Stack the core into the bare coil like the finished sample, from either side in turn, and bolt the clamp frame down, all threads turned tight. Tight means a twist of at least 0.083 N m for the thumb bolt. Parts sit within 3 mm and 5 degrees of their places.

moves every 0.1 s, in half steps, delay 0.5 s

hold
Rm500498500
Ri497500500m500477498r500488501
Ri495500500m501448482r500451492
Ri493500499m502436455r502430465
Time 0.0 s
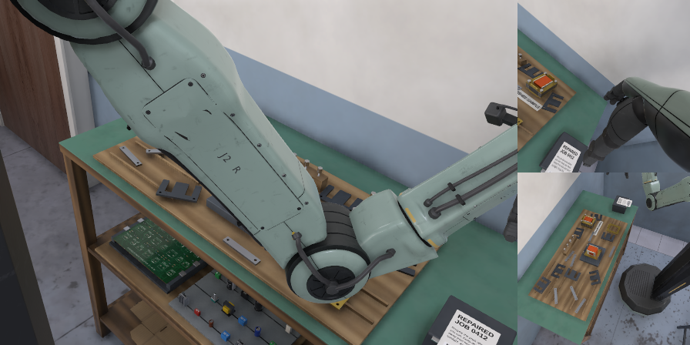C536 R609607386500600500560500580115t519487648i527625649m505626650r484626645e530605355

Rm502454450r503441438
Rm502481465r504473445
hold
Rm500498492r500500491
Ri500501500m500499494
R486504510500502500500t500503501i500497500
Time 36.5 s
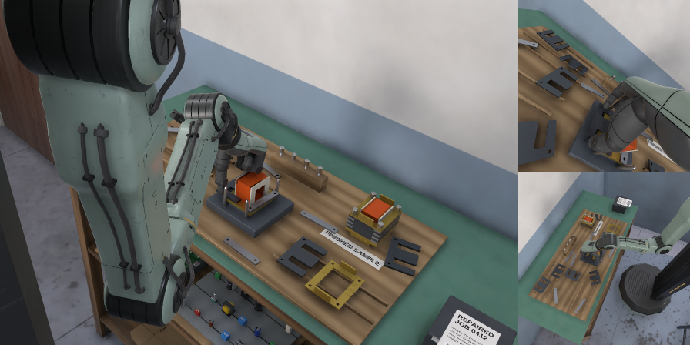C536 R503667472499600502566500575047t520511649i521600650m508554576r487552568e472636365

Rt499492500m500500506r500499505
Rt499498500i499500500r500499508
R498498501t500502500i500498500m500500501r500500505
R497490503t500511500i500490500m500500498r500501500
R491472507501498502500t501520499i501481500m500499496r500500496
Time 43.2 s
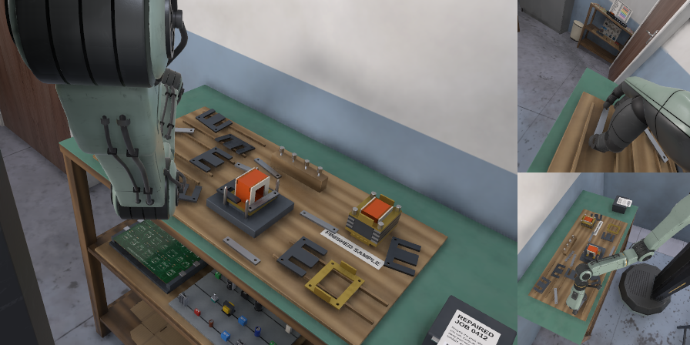C536 R434675507495600496437500578046t520513649i520602650m508553576r487551568e466623403

R603490451497562505500
R603490451499564504500
R603492451499564502500
R603492451499562502500
R603492451501562502500
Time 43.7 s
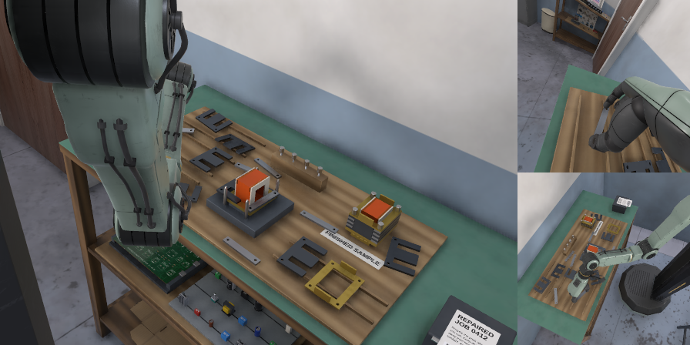C536 R448666500492600497463500593046t520513649i520602650m508555575r487551567e469628394

R603492451501562502500
R597494453501560502500
R586496460501554502500
R562500470500540500500
R539502483499524498500
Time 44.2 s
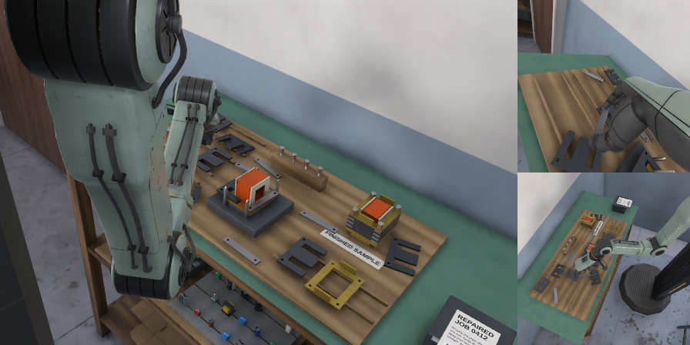C536 R476663486486599504523499597046t520513649i520602650m508555575r487551567e472634374

R517502493
hold
R500500500
hold
R501502498498500499500
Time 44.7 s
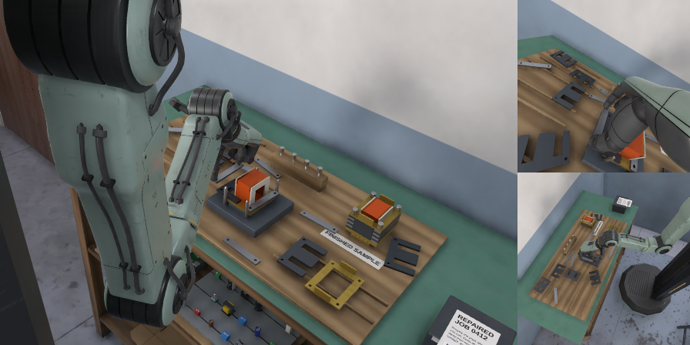C536 R498662475487598512565500576046t520513649i520602650m508555575r487551567e472636364

R507510494492500494500
R512516491491500488500
R515514488491500490500
R515510486494500493500
R510506491
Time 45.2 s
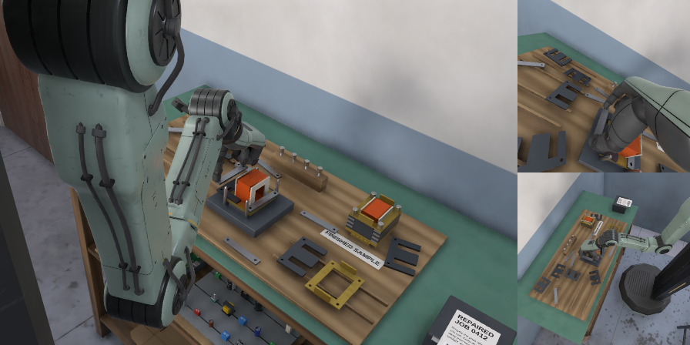C536 R500662475488599511567499574046t520513649i520602650m508555575r487551567e472636364

R505504495
hold
R502500499
hold
hold
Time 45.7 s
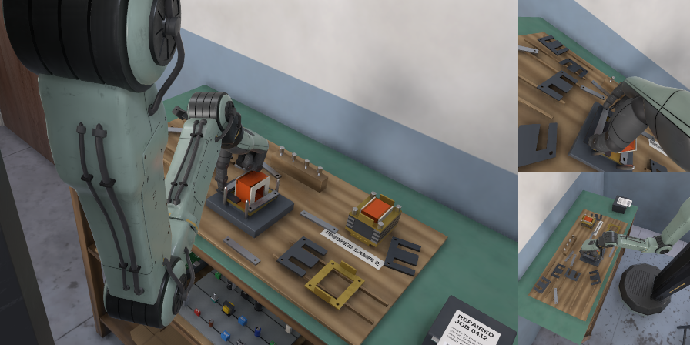C536 R503665472495600504567500575046t520513649i520602650m508555575r487551567e472636364

Rt502529496i502472497m500499501
R500502500t501518498i501482499m500499504r500499504
Rt500502500i500497500m500499507r500499507
Rt499493500i499506500m500499512r500498511
Rt499491500i499507500r500498508
Rt499490500i499508500m500500508r500499505
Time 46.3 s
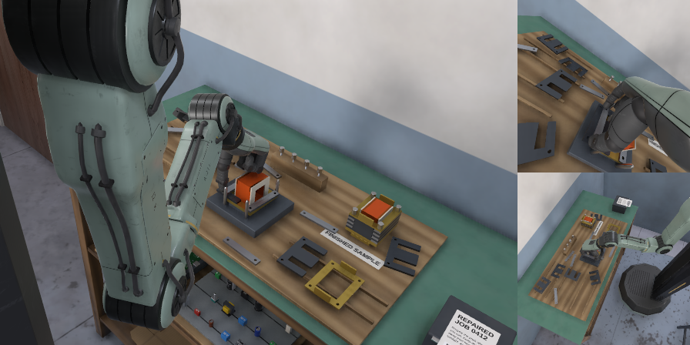C536 R504666471495600504567500575046t520513649i520602650m508555575r487551567e472636363

Rt499493499m500500503
R499500502494500493500i500500499m500500502r500500501
R496496507489500489500t500503500i500498500m500500499
R488494516488498487500t501510501i501493501m500500497r500500498
R482496524490498486500t501503500i500499500m500500499r500499500
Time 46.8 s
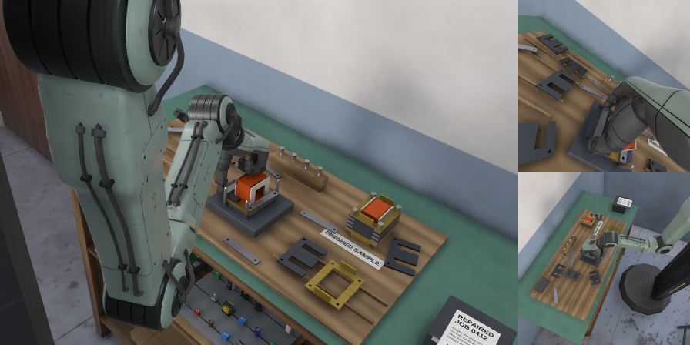C536 R504666471496600504567500575055t520506649i519607650m508552588r487549579e472636363

R483502536493500491500t500499500i500501500r500500501
R490508546r500500501
R507516550
R525522547
R535518536
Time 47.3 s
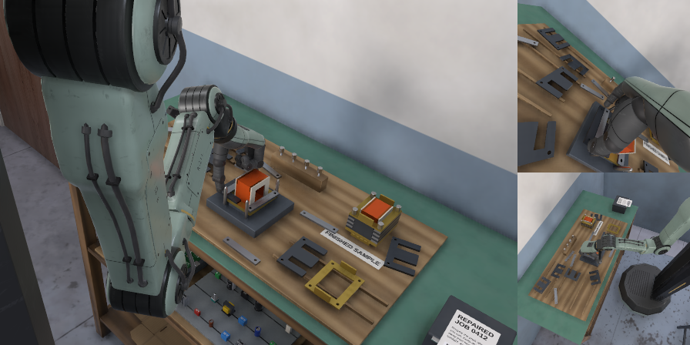C536 R502665473504600497566500575052t519507649i520605651m508552588r487549579e472636368

R535508522
R530502504
R525500491
R522500483500500500500
R520500482
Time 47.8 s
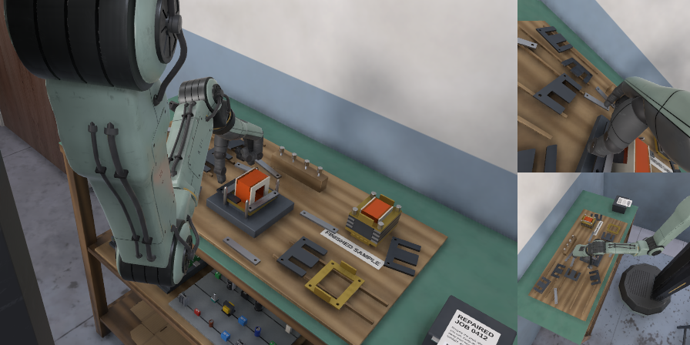C536 R504669485507600494566500575056t519505649i519607650m508552589r487548580e473633379

R517500485
R514500490
R509500493
R505500495
Rt497501500
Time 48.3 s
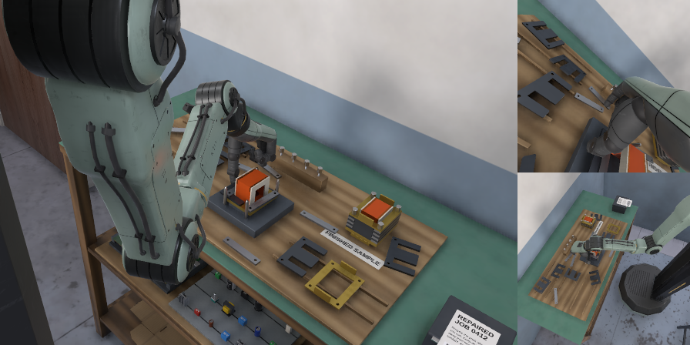C536 R511670485506600494566500575057t520504649i519607650m508552589r487548580e475633381

hold
Rt496501500
Rt495501500
R502500499t497502500i500499500
R495492505t498500500i500501500
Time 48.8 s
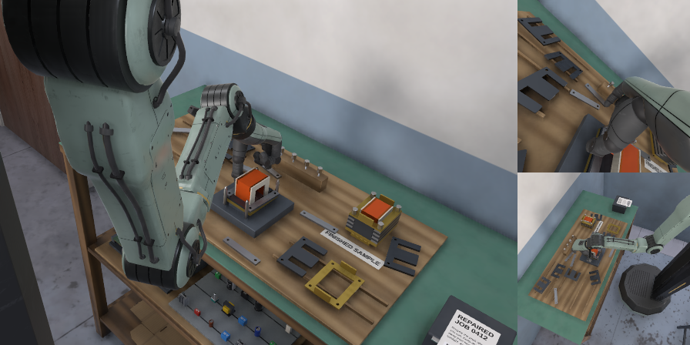C536 R514670483506600495566500575057t522504649i519607650m508552589r487548580e475633379

R488480509500500500500t498507500i500494500m500500499r500500499
R474462505504508505500t499515500i501485500m500500497r500500497
R462448498509518510500t501524499i502476499m500500496r500500496
R448448483517532518500t500497500i500503500m500500502r500500501
R433456469525546524500i499512500r500500503
R429462461528550526500m500500503
R430466463529550523500
R430470465530550519500
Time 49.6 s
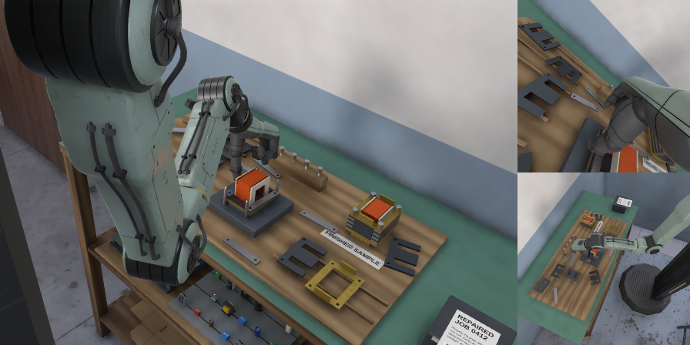C536 R511665484505600496569500573046t520511649i520601650m508552588r487548578e475633380

R430472465531548514500
R430472465532546512500
R428474466534546509500
R433476469531544506500
R450482476524532504500
